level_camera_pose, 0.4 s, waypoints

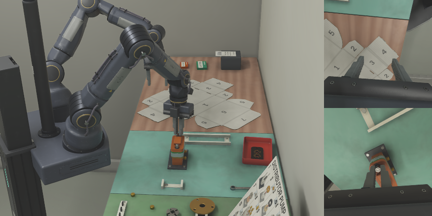R 38 947 1676, -2 100 -8, 90 -2 -45, 11. L -44 868 1982, 0 100 0, -100 0 10, 65. Base. Camera 1911, -1 45 89, 100 3 0
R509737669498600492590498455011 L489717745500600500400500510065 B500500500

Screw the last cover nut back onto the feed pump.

R509737669499600491519491402000
